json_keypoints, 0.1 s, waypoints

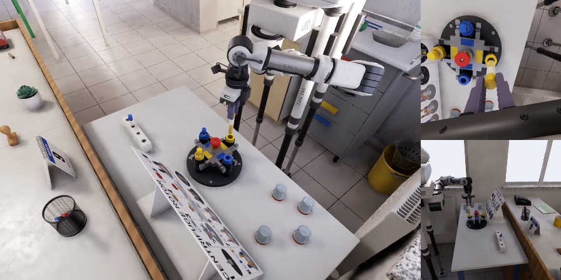R 513 73 222, 0 0 -100, -98 -19 0, 18. Base. Camera 1035 433 774, -51 -44 -74, -68 74 2
{"arm": {"points": [513.1, 72.9, 342.1, 531.3, 76.6, 222.0, 494.2, 69.3, 222.1]}, "base": [0.0, 0.0, 0.000]}

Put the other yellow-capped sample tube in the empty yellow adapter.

{"arm": {"points": [511.9, 75.0, 323.9, 529.7, 78.3, 203.9, 495.1, 71.5, 203.8]}, "base": [-0.3, 1.1, -0.001]}
